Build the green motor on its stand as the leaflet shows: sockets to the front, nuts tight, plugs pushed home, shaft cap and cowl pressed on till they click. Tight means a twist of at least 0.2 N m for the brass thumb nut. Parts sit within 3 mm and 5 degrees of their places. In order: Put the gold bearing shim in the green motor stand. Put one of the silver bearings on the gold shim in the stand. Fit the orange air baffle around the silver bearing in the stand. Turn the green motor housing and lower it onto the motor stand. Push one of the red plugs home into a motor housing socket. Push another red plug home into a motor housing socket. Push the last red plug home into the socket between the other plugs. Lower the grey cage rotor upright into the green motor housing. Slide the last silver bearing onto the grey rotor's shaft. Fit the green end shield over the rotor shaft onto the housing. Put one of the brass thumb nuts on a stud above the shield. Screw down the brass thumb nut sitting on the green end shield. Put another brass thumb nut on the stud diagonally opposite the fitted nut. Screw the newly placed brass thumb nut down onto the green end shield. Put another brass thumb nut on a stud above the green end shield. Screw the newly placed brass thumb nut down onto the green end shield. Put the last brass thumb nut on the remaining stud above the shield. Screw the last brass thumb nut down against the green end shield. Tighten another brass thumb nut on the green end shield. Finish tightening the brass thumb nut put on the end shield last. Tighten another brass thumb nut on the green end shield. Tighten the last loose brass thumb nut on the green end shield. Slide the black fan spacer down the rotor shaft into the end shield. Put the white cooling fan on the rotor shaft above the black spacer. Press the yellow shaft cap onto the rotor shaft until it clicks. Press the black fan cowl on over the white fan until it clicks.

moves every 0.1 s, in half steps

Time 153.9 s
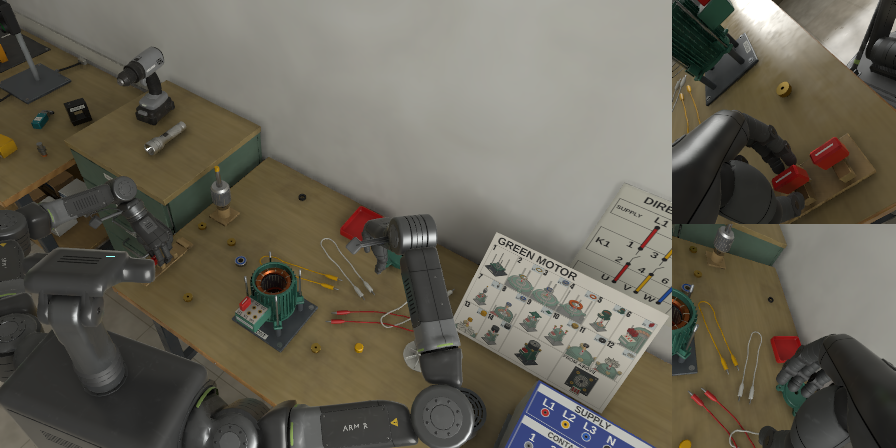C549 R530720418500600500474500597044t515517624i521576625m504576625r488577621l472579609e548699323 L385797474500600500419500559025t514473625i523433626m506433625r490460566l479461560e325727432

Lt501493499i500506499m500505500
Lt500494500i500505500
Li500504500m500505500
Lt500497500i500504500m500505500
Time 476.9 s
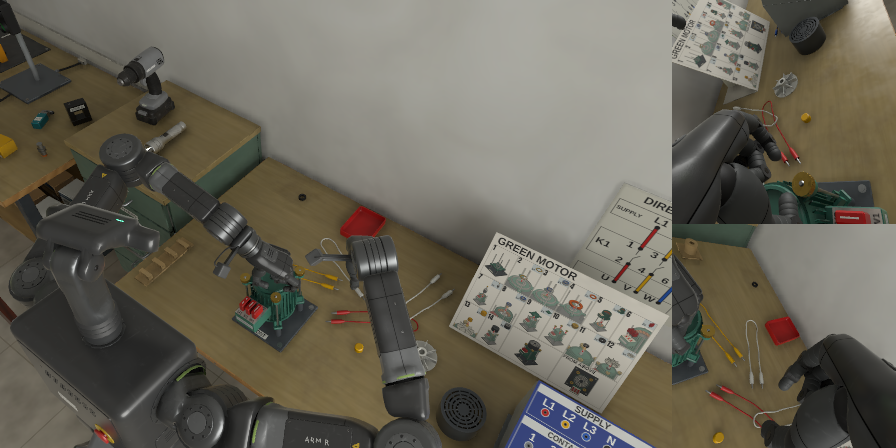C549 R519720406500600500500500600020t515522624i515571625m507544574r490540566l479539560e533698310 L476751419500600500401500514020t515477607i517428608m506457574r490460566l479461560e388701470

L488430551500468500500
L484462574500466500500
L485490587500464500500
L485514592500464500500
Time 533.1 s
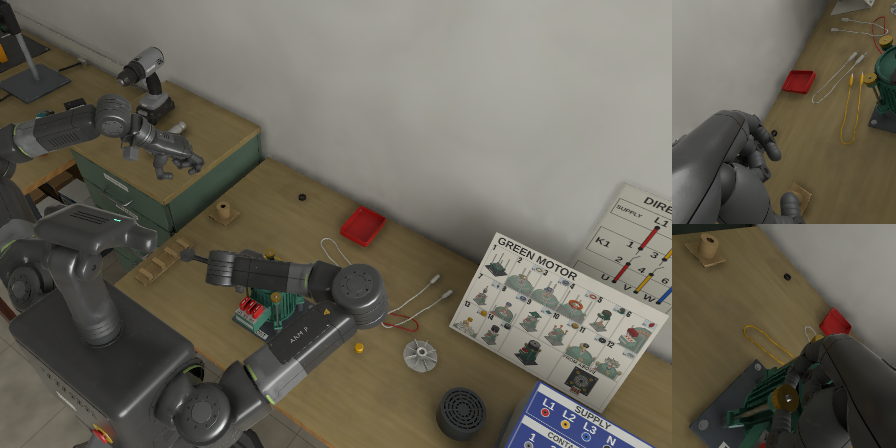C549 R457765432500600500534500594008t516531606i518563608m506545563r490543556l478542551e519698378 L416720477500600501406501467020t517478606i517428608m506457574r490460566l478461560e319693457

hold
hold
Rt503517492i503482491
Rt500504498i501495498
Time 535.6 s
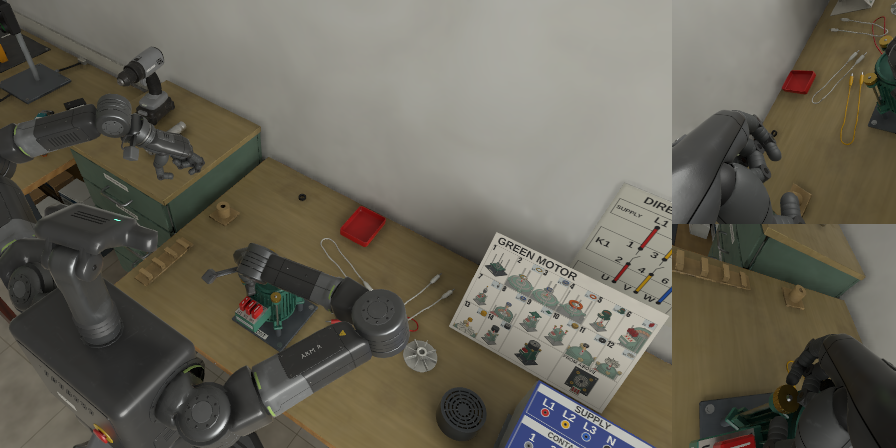C549 R456765432500600499462501593020t517522606i517571608m506543574r490540566l479539560e528699364 L416720477501600501406501467020t517478606i517428608m506457574r490460566l478461560e319693457

hold
hold
hold
hold
Rt500504500i500496500
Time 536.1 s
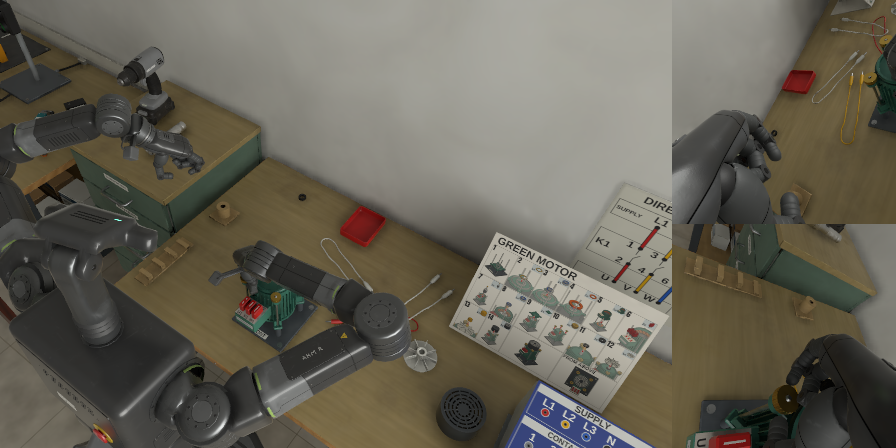C549 R456765432500600500456500590019t517523606i517571608m506543574r490540566l479539560e529700363 L416720477501600501406501467020t517478606i517428608m506457574r490460566l478461560e319693457

R501498498t501505500i501495500
Ri501495500
Ri501495500
Ri500495500
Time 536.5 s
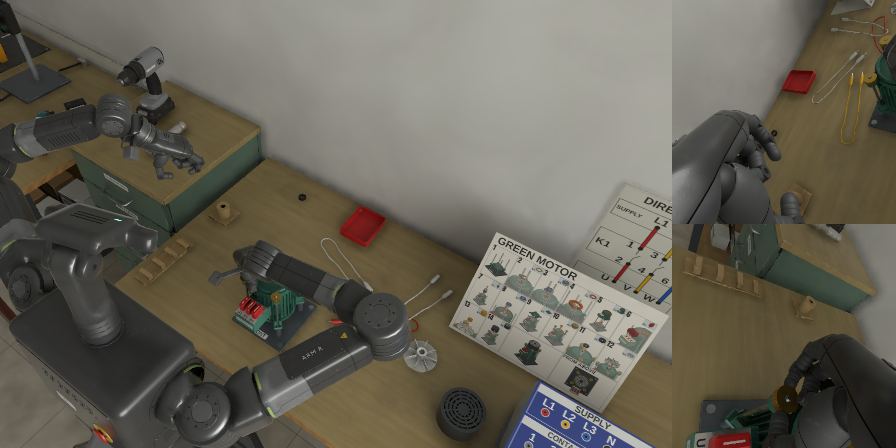C549 R456765432500600500457500590012t517527606i518565608m506543574r490540566l479539560e529700363 L416720477500600501406501467020t517478606i517428608m506457574r490460566l478461560e319693457

Rt499497500i500495500
Rt500504498i501494497m500500499r500500499l500500499
Rt501516493i503485491m500500497r500500497l501500498
Rt503525488i505478485l501500497
Rt503524488i505478485m500500497r500500497
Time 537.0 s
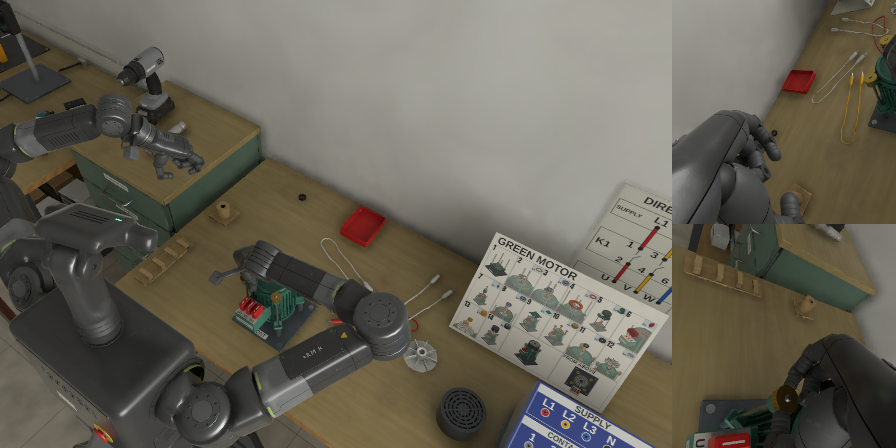C549 R457765433500600500457500590008t517529605i518562607m506543572r490540564l479539558e529700363 L416720477500600501406501467020t517478606i517428608m506457574r490460566l478461560e319693457

Rt503525487i505476485m500500497r500500497l501500497
Rm500500497r500500497 L499496497500498500500
Rm500500497r500500497l500500498
Rm500500497r500500497l500500498
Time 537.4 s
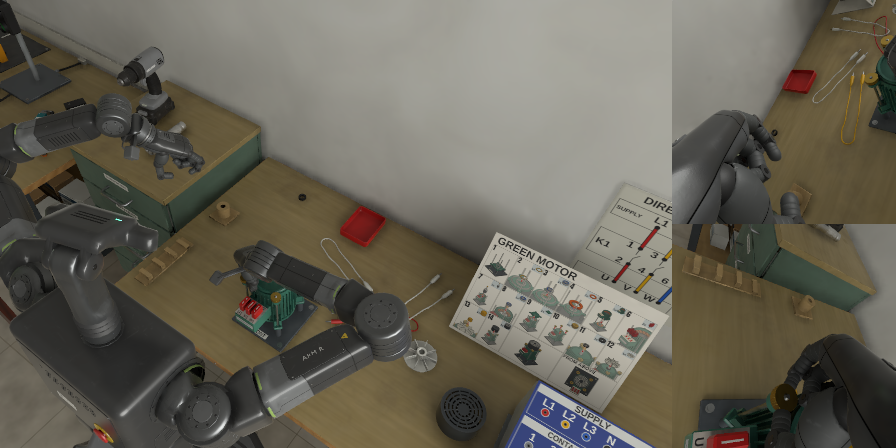C549 R457765433500600500457500590007t517531606i518562607m506543568r490540560l479539555e529700363 L416720477500600501406501466020t517478606i517428608m506457574r490460566l478461560e319693457

L500498496
R497498497500502500500t504524486m500500497r500501498l500501498
R497498497500514500500
R497498497500526500500
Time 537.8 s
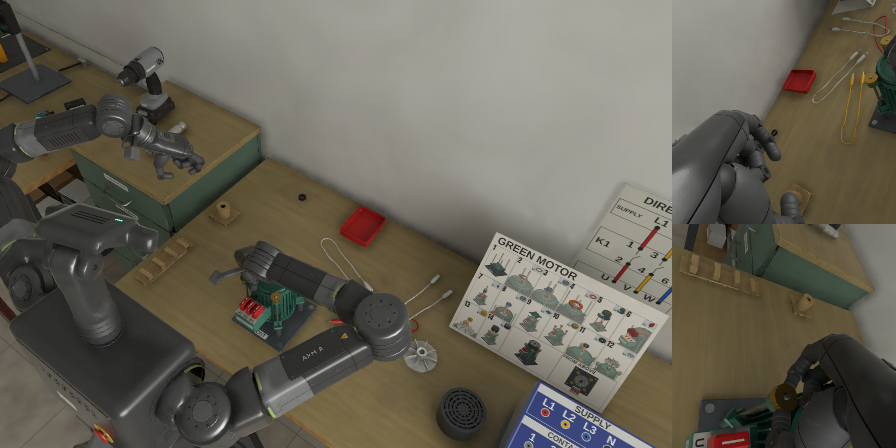C549 R457765432500600500460500592007t517531606i518562607m506543565r491541558l479540552e529700363 L416720477500600501406501466020t517478606i517428608m506457574r490460566l478461560e319693457

R497498497500532500500m500501498r499501499l500501499e492490514
R497498497501534498500
R497498497501534498500
R497498497500534500500m500501499r500501499l500501499
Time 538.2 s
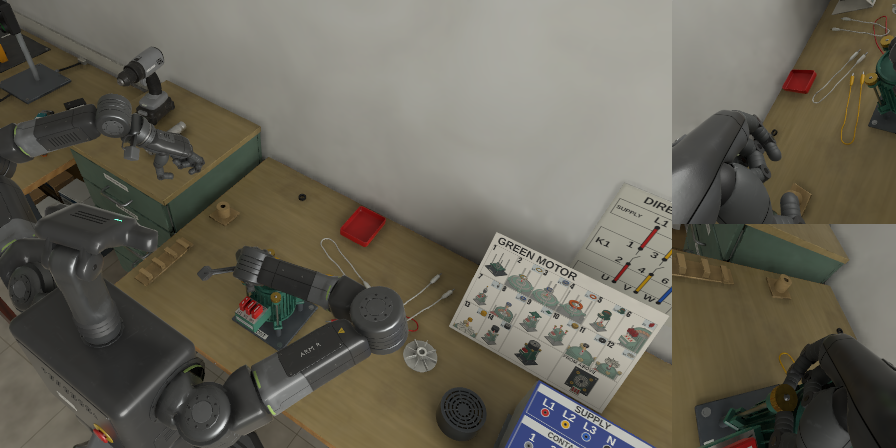C549 R457765432500600500482500598006t514531606i519562607m506544563r490541557l478541552e527699366 L416720477500600501406501466020t517478606i517428608m506457574r490460566l478461560e319693457

R497498497500534500500
R497498497502530501500
hold
R496498498500506500500t510523485r500501499
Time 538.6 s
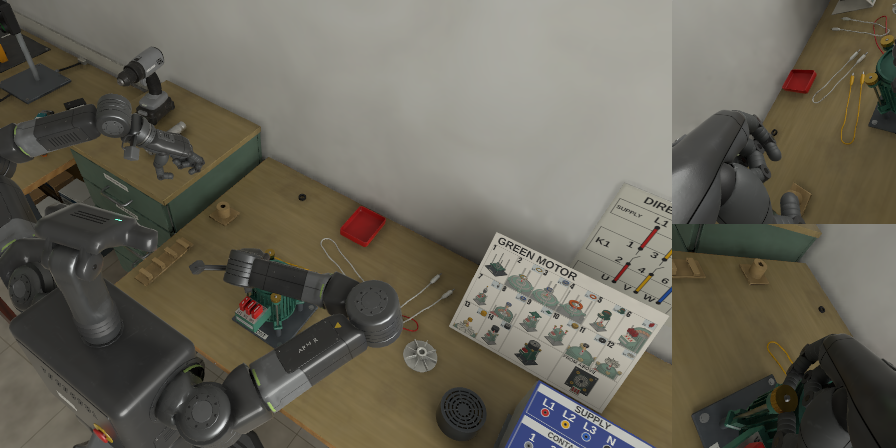C549 R457765432499600500501500600006t512532606i519562607m506545562r490542556l478541551e525699369 L416720477500600501406501466020t517478606i517428608m506457574r490460566l478461560e319693457

hold
hold
hold
R496498498
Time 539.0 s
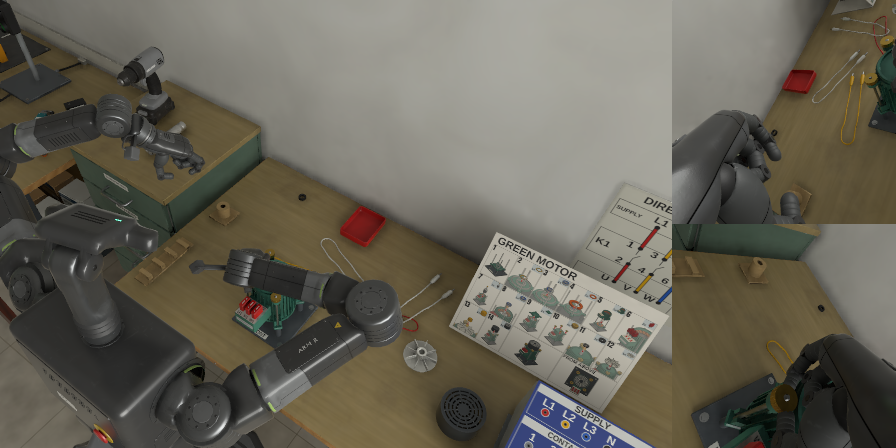C549 R457765432499600500501500600006t513532606i519562607m506545562r490543556l478542551e525699370 L416720477500600501406501466020t517478606i517428608m506457574r490460566l478461560e319693457

hold
R496498498500506500500
R496498498500518500500t510524484
R496498498500528500500
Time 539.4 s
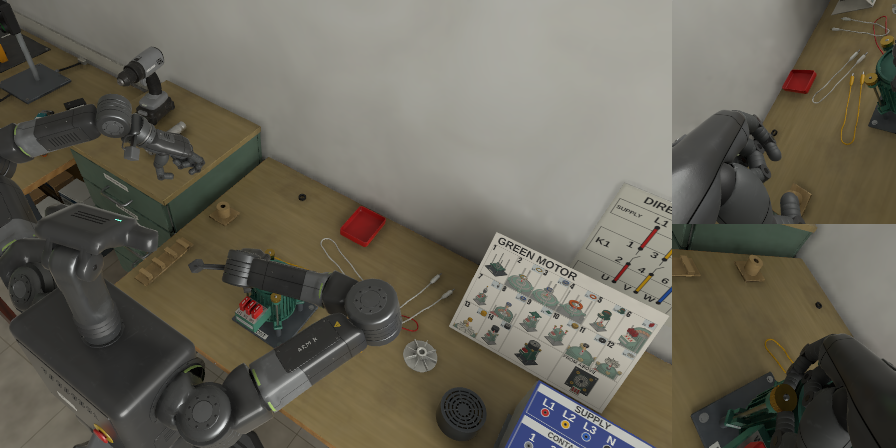C549 R457765432499600500507500600006t513532606i519562607m506545562r490543556l478542551e525699371 L416720477500600501406501466020t517478606i517428608m506457574r490460566l478461560e319693457

R495498498501534498500i504477485
R496498498501532498500
hold
hold
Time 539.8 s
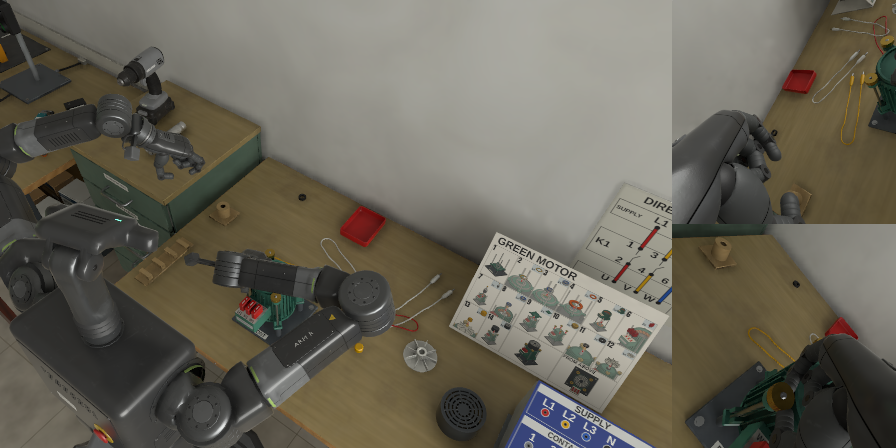C549 R458765431500600500526500597005t515533605i519560607m506545562r490543556l478542551e522699375 L416720477500600501406501466020t517478606i517428608m506457574r490460566l478461560e319693457

Rt506522486i505478485
hold
R496498498
hold
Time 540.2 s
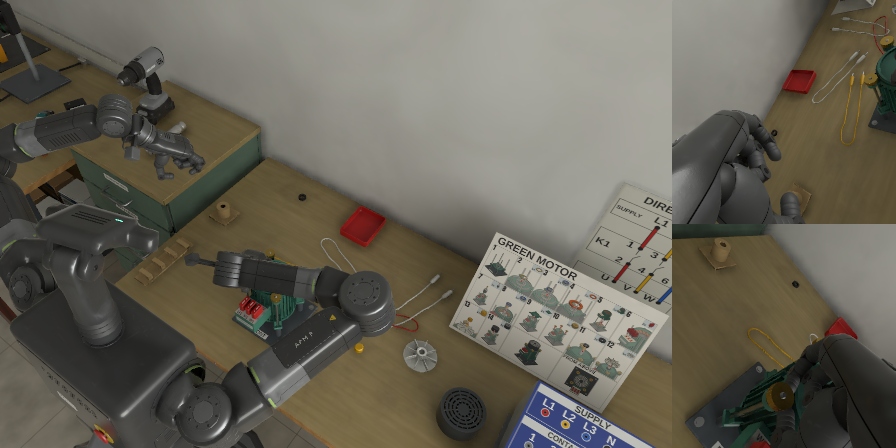C549 R458765432500600501525499597003t514534605i518560607m506545562r490543556l478542551e522699374 L416720477500600501406501466020t517478606i517428608m506457574r490460566l478461560e319693457

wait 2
Rt506518491i504483490
Rt502506497i501494497
Rt500499500i500500501
Rt500498500i500501500
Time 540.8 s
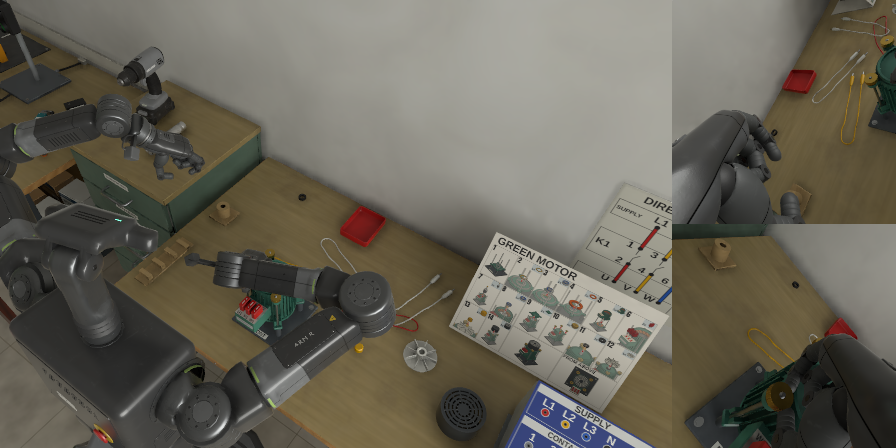C549 R458764431500600501525499597005t513533606i518562608m506545562r490543556l478542551e522699374 L416720477500600501406501466020t517478606i517428608m506457574r490460566l478461560e319693457

Rt501497500i500501499
Rt501497500i500501499
Rt501495500i499504499m500499502r500499501l500499501
Rt503490501i499510500m500499506r500499502
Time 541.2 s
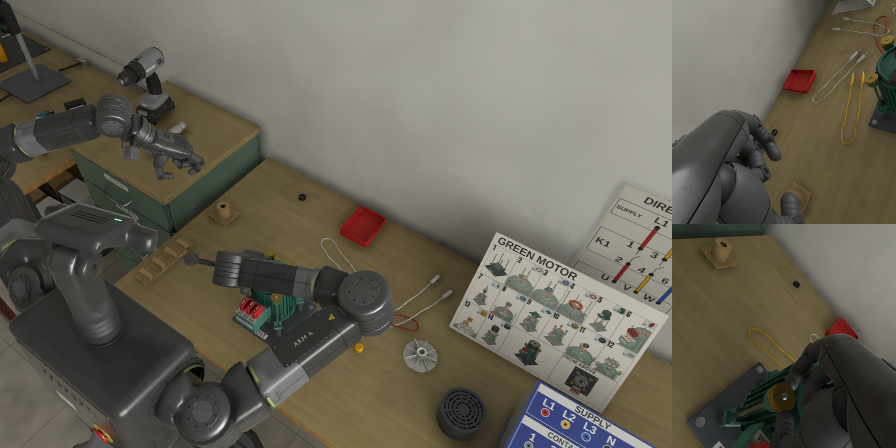C549 R458765432500600500526500597011t513528606i518565607m506544563r490542556l478541551e522699375 L416720477500600501406501466020t517478606i517428608m506457574r490460566l478461560e319693457

Rt504489501i499510500m500500507r500499505l501498505
Rt503495500i499505501m500500506r500499504l501499504
Rt501500499m500500506r500499507
Rm500499505l500500502
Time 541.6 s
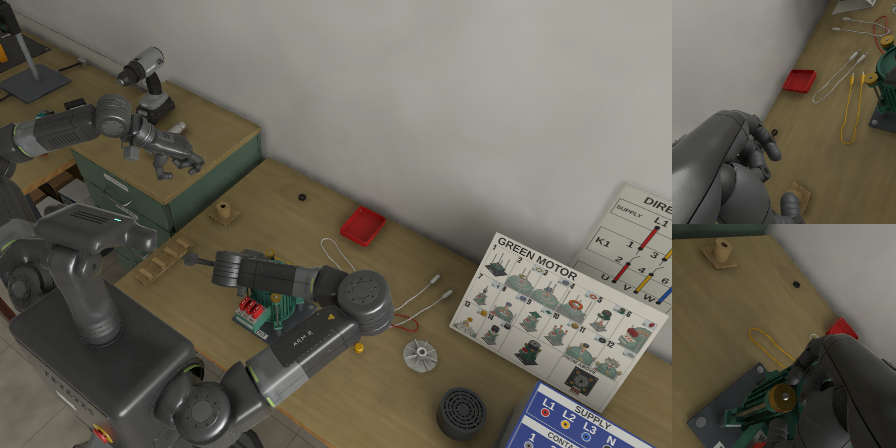C549 R457765432500600500526500597022t516521606i517572608m506544572r490541563l479540555e522699375 L416720477500600501406501466020t517478606i517428608m506457574r490460566l478461560e319693457

Ri500499500r500499505
Rr500500502l500500502
Rl500500502
R501498498500496500500
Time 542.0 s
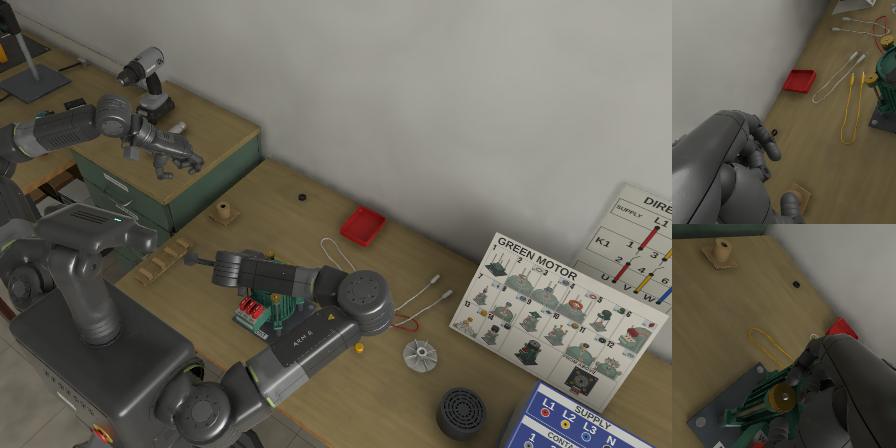C549 R458765432500600500525500597020t516522606i517571607m506543574r490540566l478539558e522699375 L416720477500600501406501466020t517478606i517428608m506457574r490460566l478461560e319693457

R496498500500474500500l500500502
R492498503499450502500
R495498502499438502500
R498498499502434501500e523500458
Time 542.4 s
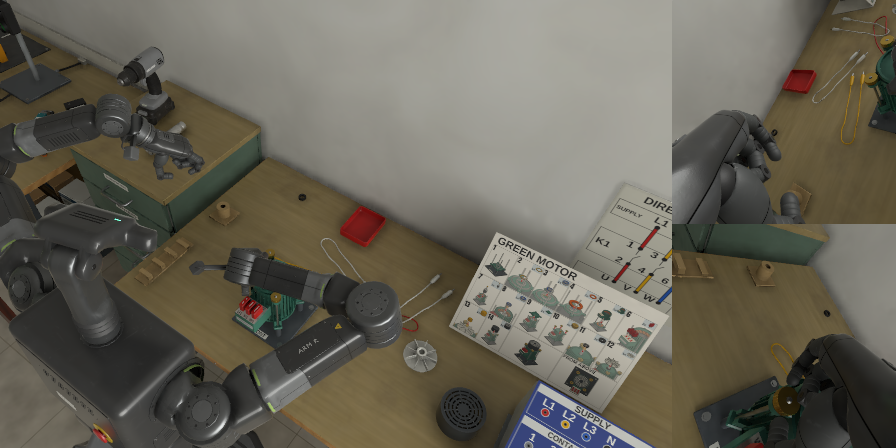C549 R456765432500600499490501600020t516522606i517571607m506543574r490540566l478539559e526700369 L416720477500600501406501466020t517478606i517428608m506457574r490460566l478461560e319693457

R499498497502434501500
R499496497502438501500
R498498499502462501500
R500498500502486501500
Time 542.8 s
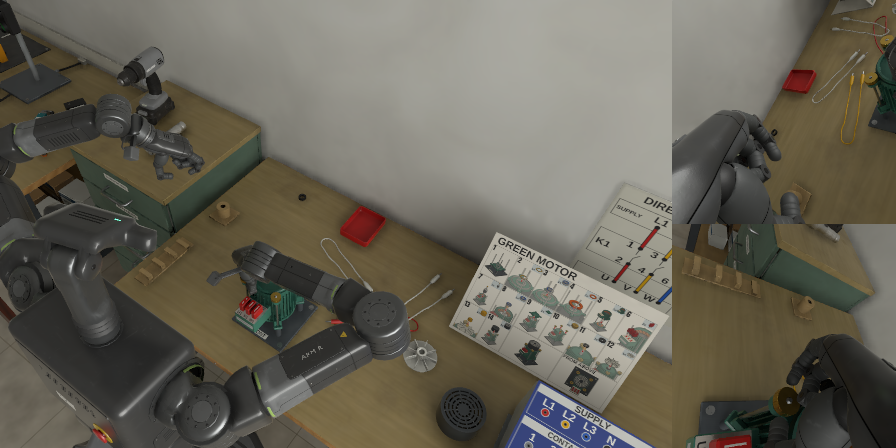C549 R456764433500600501457500590020t516522606i517571607m506543574r490540566l478539559e528700364 L416720477500600501406501466020t517478606i517428608m506457574r490460566l478461560e318693457

R501498498
hold
Rt501502500i500497500
Rt501504500i501495500
Rt501504500
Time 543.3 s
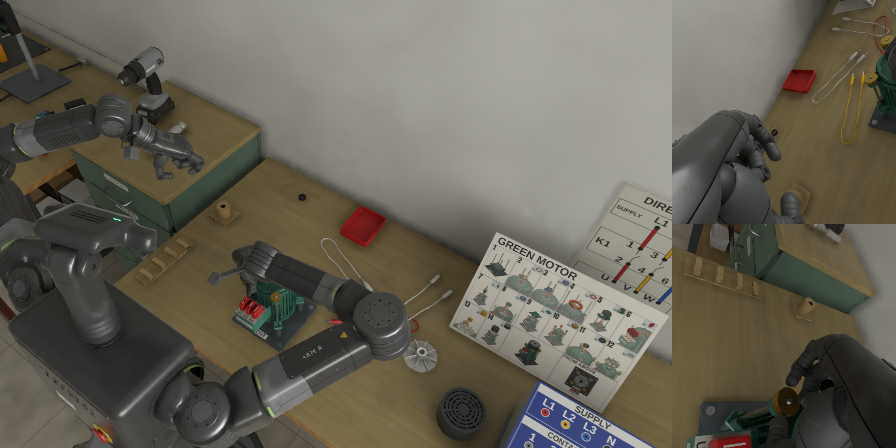C549 R456764433500600501456499590017t517524606i517569608m506543574r490540566l478539559e529700364 L416720477500600501406501466020t517478606i517428608m506457574r490460566l478461560e318693457

Rt500504500i500495500
Ri500495500
Rt500497500
Ri501495500
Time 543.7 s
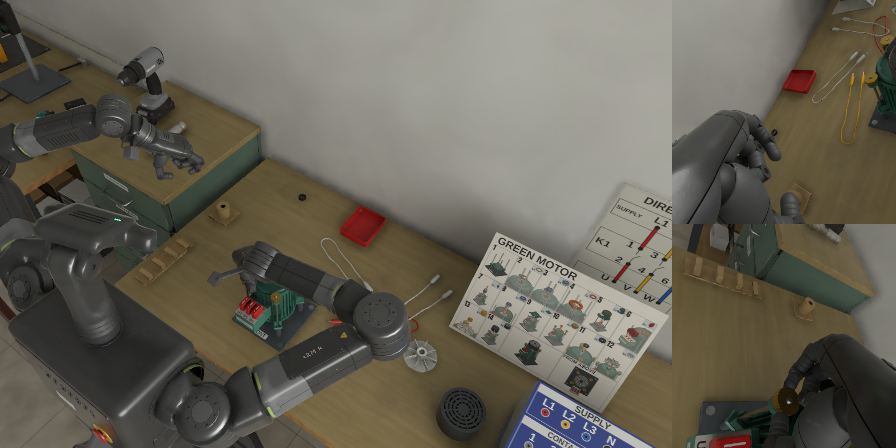C549 R456764432500600501456499590012t517526606i518564608m506543574r490540566l478539559e529700364 L416720477500600501406501466020t517478606i517428608m506457574r490460566l478461560e318693457

Rt501504499i501496498 L501498498
Rt502516495i503487493m500500498r500500498l501500498
Rt502525489i504480486m500500497r500500497
Rt503526487i505478485m500500497l501500497
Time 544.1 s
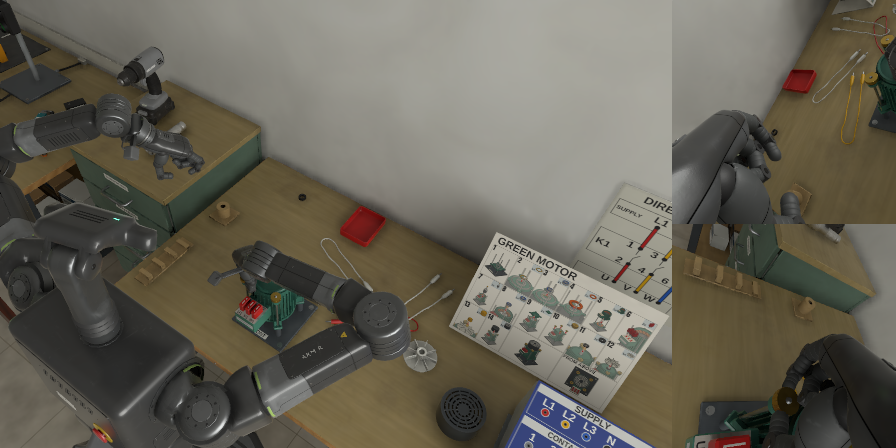C549 R456765433500600500457500590009t518528606i519561607m506543572r490540564l479540558e529700364 L416720477500600501406501466020t517478606i517428608m506457574r490460566l478461560e318693457

Rt503526487i504477485m500500497r500500497
Rm500500497r500500497l501500498
Rt503525486m500500497l500500498
Ri505476484m500500497r500500497l500500498
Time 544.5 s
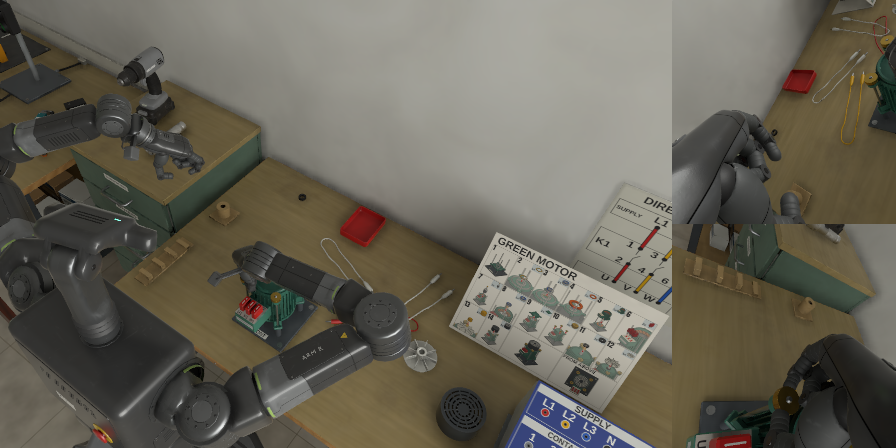C549 R456764432500600501457499590008t518530606i518562607m506543569r491540561l479540555e529700363 L416720477500600501406501466020t517478606i517428608m506457574r490460566l478461560e319693457

hold
R500498500500502500500m500500497r500501497l500501498
R498498499500512500500
R499500497500524500500
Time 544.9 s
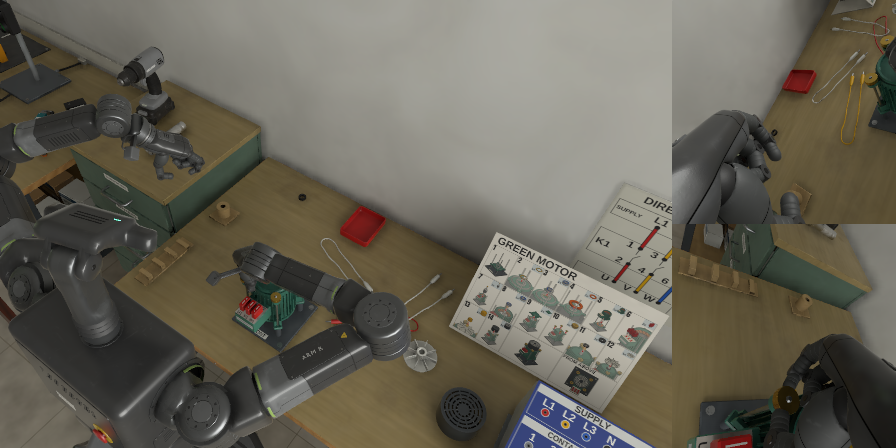C549 R456764432500600500462499592007t517530607i519562607m506543565r491541558l479541553e529700364 L416720477500600501406501466020t517478606i517428608m506457574r490460566l478461560e319693457

R501500498500532500500m500501498r499501498l500501498
R500498500500532500500
R500498500500532500500
R500500500500532500500m500501499r500502499
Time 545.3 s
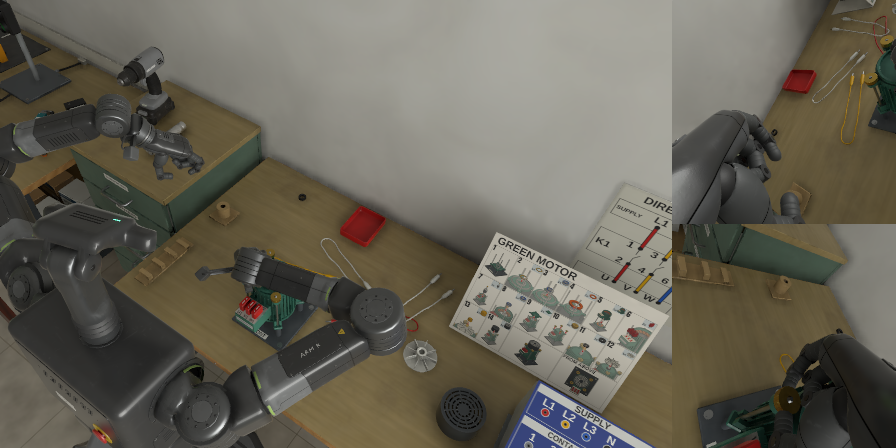C549 R456764432499600500483500599007t514531606i519562607m506544563r490542556l478541551e527700366 L416720477500600501406501466020t517478606i517428608m506457574r490460566l478461560e318693457

R502500501500522500500
hold
hold
hold
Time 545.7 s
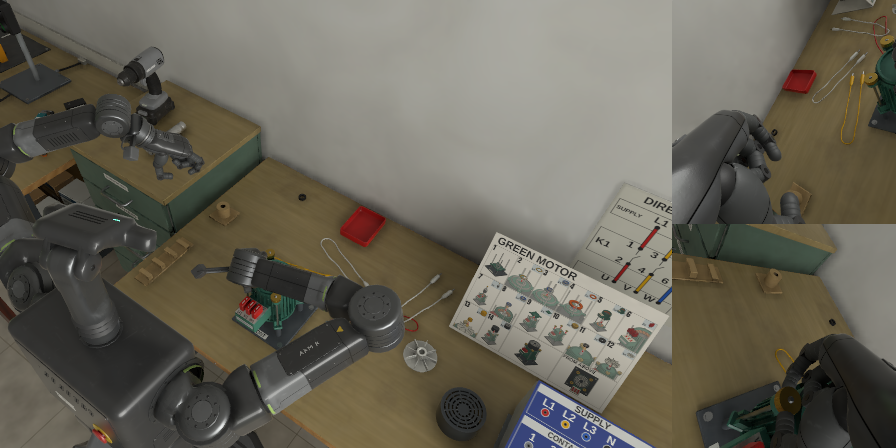C549 R456764432499600500489500599008t513531606i519562607m506545563r490543555l478541551e527701368 L415720477500600501406501466020t517478606i517428608m506457574r490460566l478461560e318693457

Rt509524485i504476485
R502498501500504500500e496488505
R502500501500512500500e491490509
R502500501498520499500
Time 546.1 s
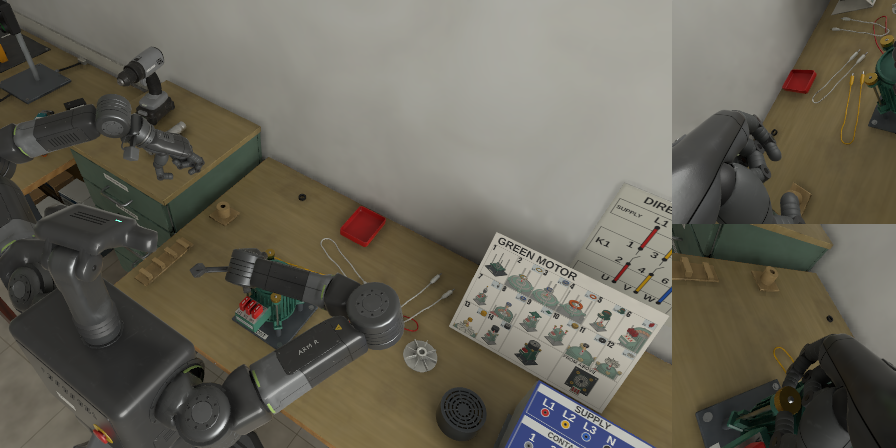C549 R456764432499600500494500600008t513531607i519562607m506545563r490543555l478541551e526699369 L416720477500600501406501466020t517478606i517428608m506457574r490460566l478461560e319693457

R502498501498526499500
R502500501500528500500
hold
R503500499501508498500t510524484
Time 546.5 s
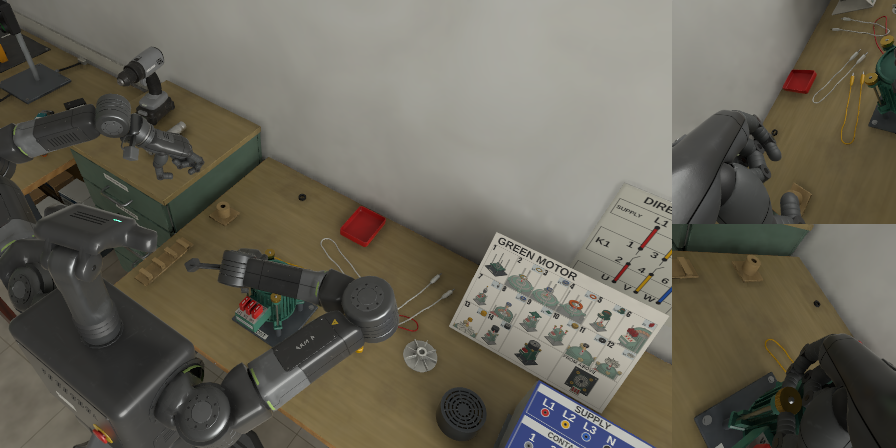C549 R456764432499600500507500600007t511531606i519562607m506545563r490543555l478541551e524699372 L415720477501600501406501466020t517478606i517428608m506457574r490460566l478461560e319693457

hold
hold
Rt509519489i502481490
Rt503507497i500493497
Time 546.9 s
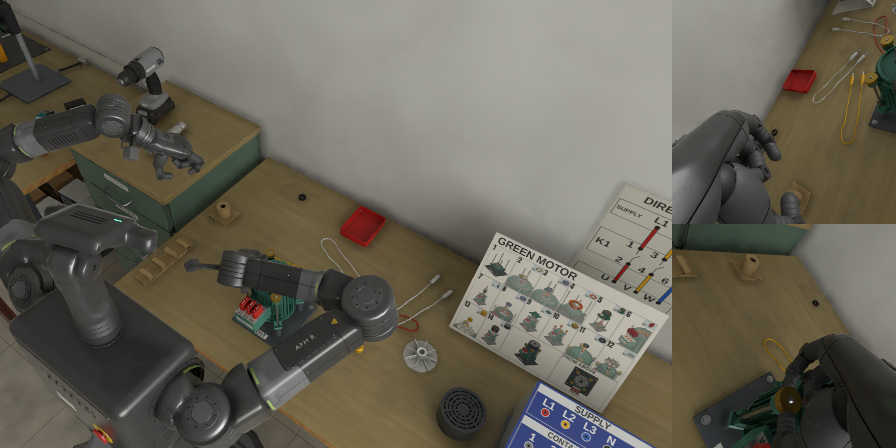C549 R456764432500600500508500600007t512531607i520562608m506545563r490543555l478541551e524699372 L415720477500600501406501466020t517478606i517428608m506457574r490460566l478461560e319693457

Rt500499500i499500500
R502500501t500498500i499501500
Rt500497500
Rt501498500i500501500
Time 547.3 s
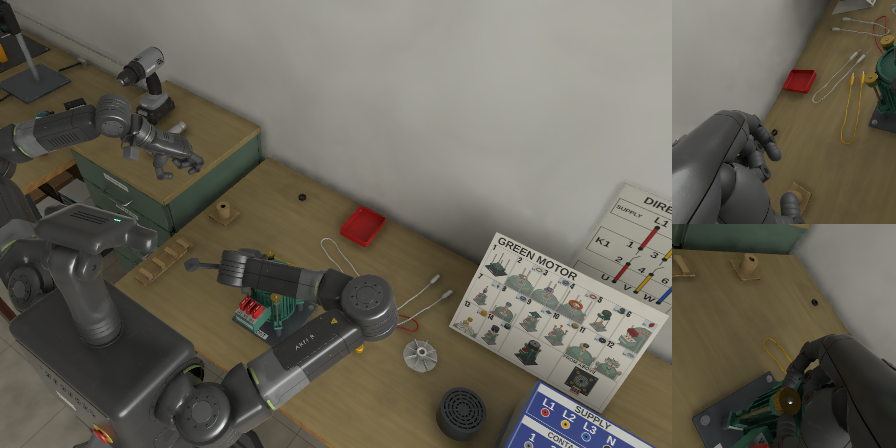C549 R456764432500600500509500600011t511528607i519564608m506545563r490543555l478541551e524699372 L415720477500600501406501466020t517478606i517428608m506457574r490460566l478461560e319693457

Rt501495500i499506499m500499502r500499501l500499501
Rt504492499i498509499m500499505r500499502l501498503
Rt506492499m500500506r500498506l501498505
Rt504497500i498503500m500500506r500499504l500499504
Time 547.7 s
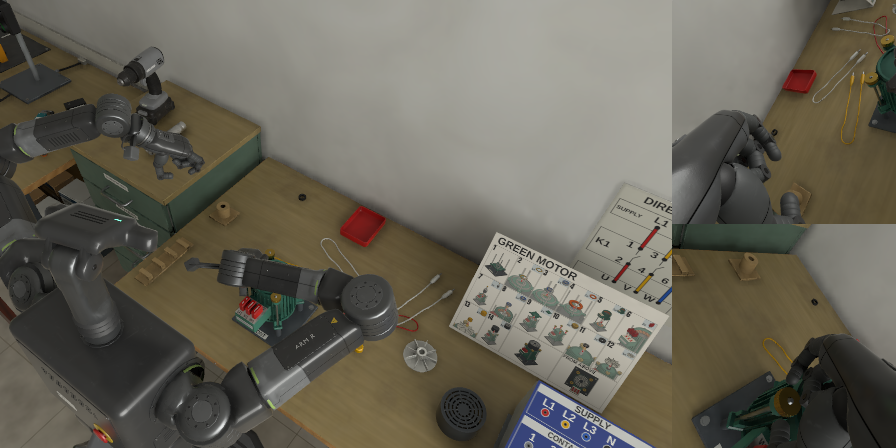C549 R456765432500600500509500600023t515520606i517572607m506545568r490541560l479539555e524699372 L416720477500600501406501466020t517478606i517428608m506457574r490460566l478461560e319693457

Rt502501500i499500500m500500506r500499506
Rm500499505r500499505l500500502
hold
Rl501500502
Rm500500501r500500501
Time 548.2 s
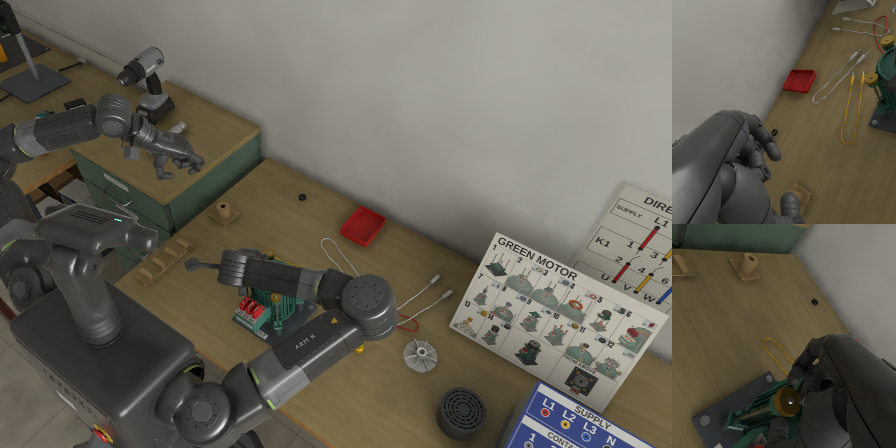C549 R456765432500600500509500600021t516522606i517572607m506544574r490540565l479539558e524699372 L416720477500600501406501466020t517478606i517428608m506457574r490460566l478461560e319693457

R501494498l500500502
R501474498
R503448499
R503424497499494502500
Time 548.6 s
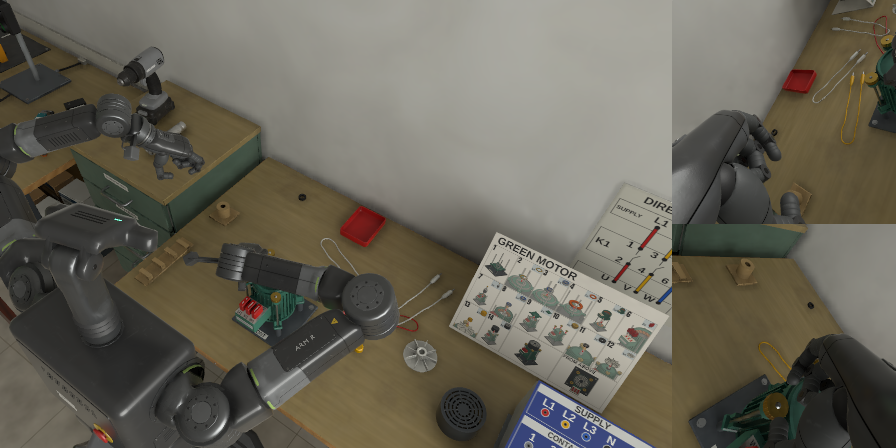C549 R456758432500600500508500600021t516522606i517572607m506544574r490540566l478539559e524696371 L416720477500600501406501466020t517478606i517428608m506457574r490460566l478461560e319693457

R512410499499486502500
R534414502500476500500e517468442
R558432507500470500500
R581464510500468500500
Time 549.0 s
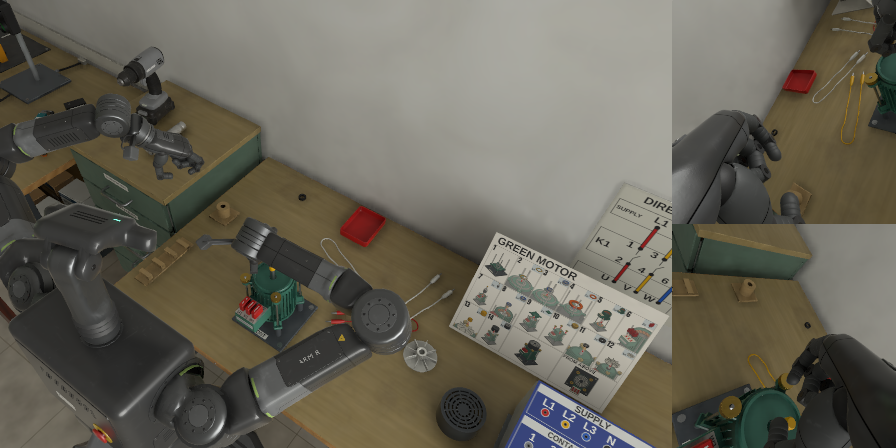C549 R464742434500600500491500600021t516522606i517572607m506544574r490540566l478539559e527690360 L415720477501600501406501466020t517478606i517428608m506457574r490460566l478461560e319693457

R595490514500466500500
R600512517500466500500
R592528515500466500500
R576548510500468500500
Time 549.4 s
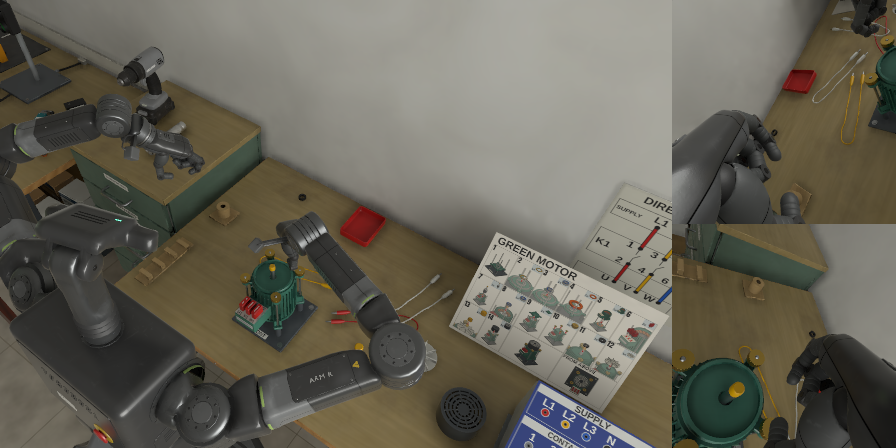C549 R484746437499600499467500594021t516522606i517572607m506544574r490540566l478539559e534700349 L416720477500600501406501466020t517478606i517428608m506457574r490460566l478461560e319693457

R558562507502470501500
R532562501e507538494
R512552499501492498500e503520497
R501528498501498498500
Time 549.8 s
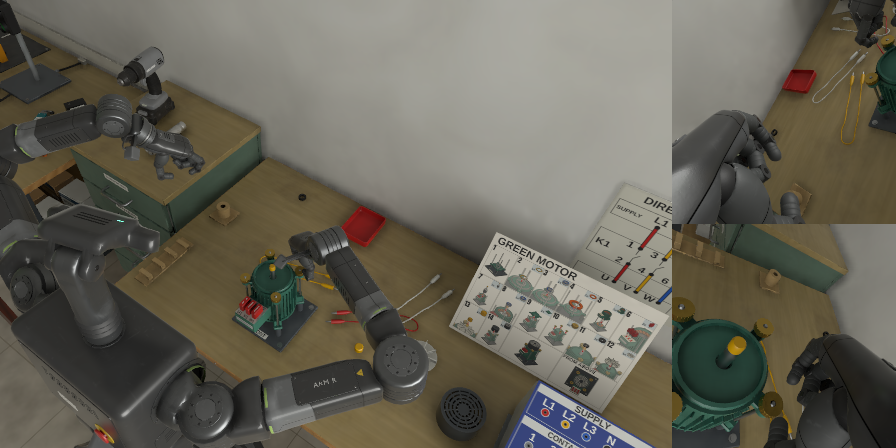C549 R490758438499600500457500590021t516522606i517572607m506544574r490540566l478539559e536708347 L416719477500600501406501466020t517478606i517428608m506457574r490460566l478461560e319694457

R498508499
hold
hold
R499512497
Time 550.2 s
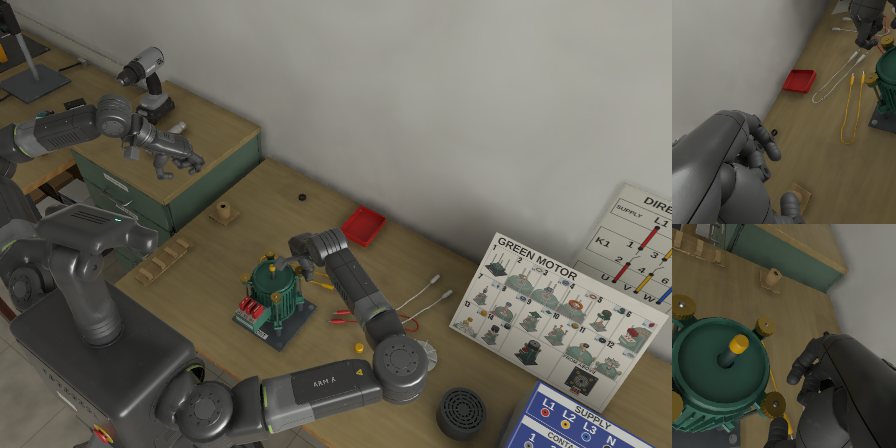C549 R490758438499600500457500590021t516522606i517572607m506544574r490540566l478539559e536708347 L416720477500600501406501466020t517478606i517428608m506457574r490460566l478461560e319693457

R499524497501500498500
R499530497
R498524499
R499514497
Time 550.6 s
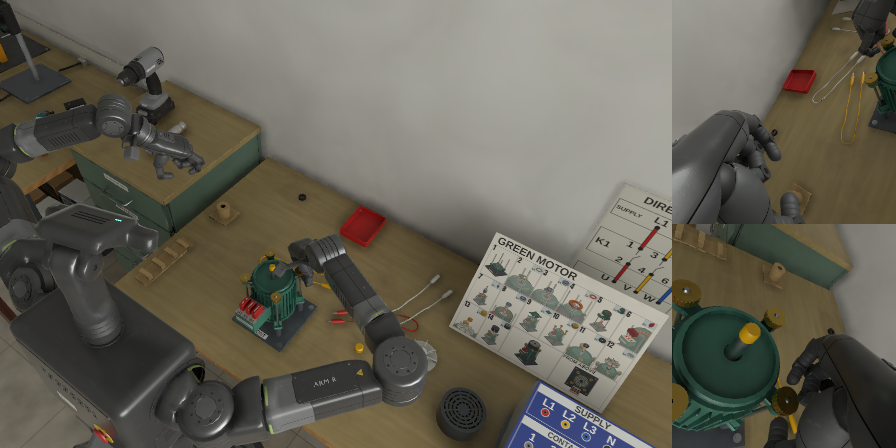C549 R490764438500600500457500590021t516522606i517572607m506544574r490540566l478539559e536711347 L416720477500600501406501466020t517478606i517428608m506457574r490460566l478461560e319693457

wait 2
R499498497
Rt501502500i500498500
Rt501505500i500495500
hold
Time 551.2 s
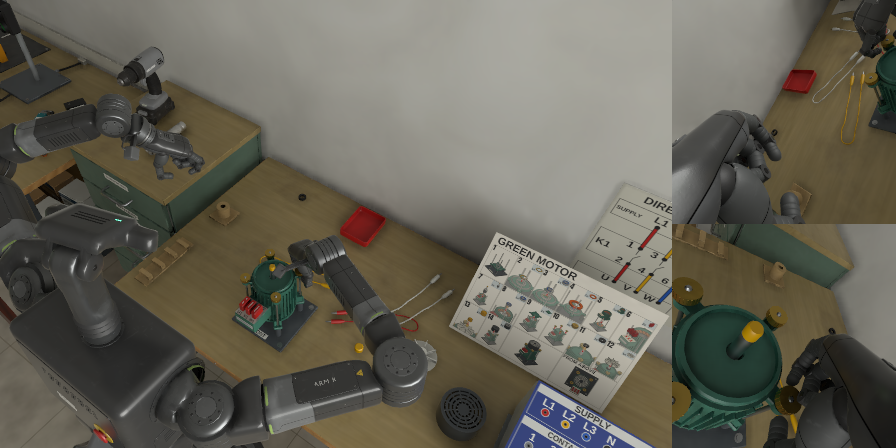C549 R489765438500600500457500590018t517524606i517570607m506544574r490540566l478539559e536711347 L416720477500600501406501466020t517478606i517428608m506457574r490460566l478461560e319693457

Ri500495500
Ri500495500
Rt500501500
Rt500502500i500495500
